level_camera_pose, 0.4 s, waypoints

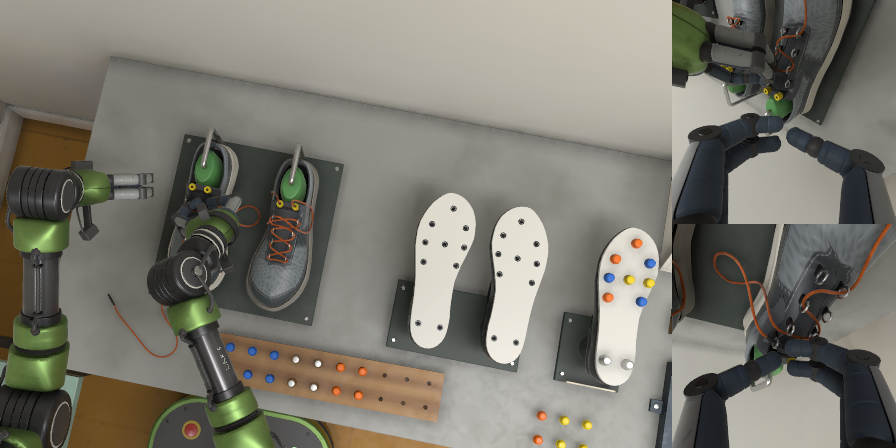R -255 1331 216, -28 81 52, -90 -3 -44, 3, tips 0 -11 129, 12 10 131, -12 10 130. L -346 1266 239, 64 74 19, -77 62 16, 3, tips 0 11 129, 12 -9 131, -12 -10 131. Base. Camera 1452, -1 99 13, 100 1 0
R436833304472581552410497456003t500500500i500500500m500500500 L413816310564574519423562516003t500500500i500500500m500500500 B500500500

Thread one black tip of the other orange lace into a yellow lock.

R436835305469576557410497456004m500499500 L414816310564574519423562516004
